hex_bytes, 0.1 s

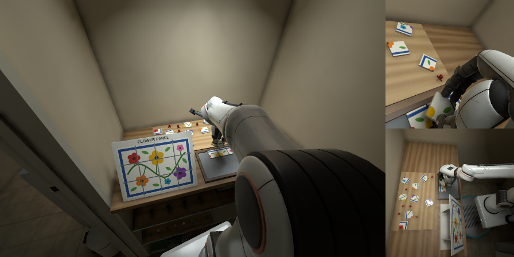R 140 531 572, -2 100 2, 61 0 79, 34, tips 21 39 176, 33 93 177, 9 96 178, -15 60 80, -31 59 72. Base. Camera 1517, 0 62 79, 100 0 0

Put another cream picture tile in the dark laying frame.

73281D88C7F07EB97EDDF800800800800800800800800800800800800800800800800800800
